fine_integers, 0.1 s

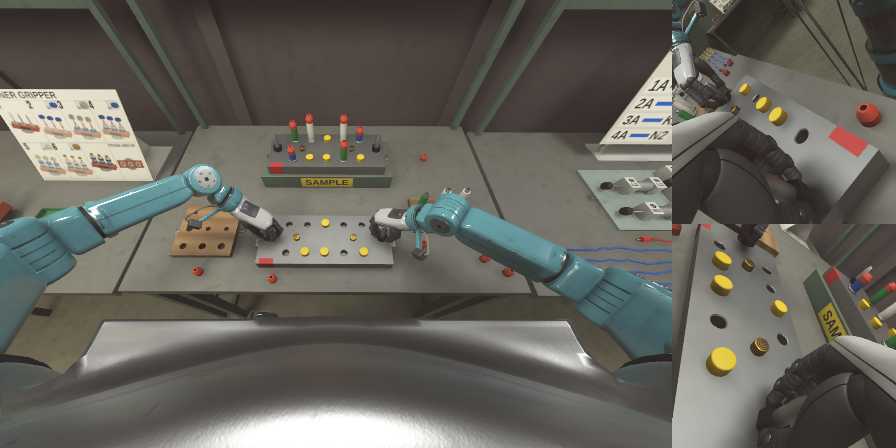R 393 -135 56, -1 0 -100, 63 78 -1, 18, tips 14 29 124, 24 62 125, 6 63 125. L 395 200 56, 1 0 -100, 20 98 0, 18, tips 17 -29 124, 24 -62 125, 6 -63 125. Base. Head 0 60. Camera 96 -1 636, 50 0 -87, 0 -100 0
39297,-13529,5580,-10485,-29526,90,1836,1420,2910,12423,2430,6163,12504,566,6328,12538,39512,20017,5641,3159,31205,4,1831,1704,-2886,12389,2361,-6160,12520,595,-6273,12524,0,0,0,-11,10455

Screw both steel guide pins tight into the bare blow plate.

39346,-13515,5681,-17147,-26333,66,341,1770,5411,11544,2195,4991,12103,543,5087,11989,39691,19960,5749,10394,29591,-10,361,1748,-5306,11522,2181,-5058,12118,557,-4982,11998,1,-4,-1,-7,10455
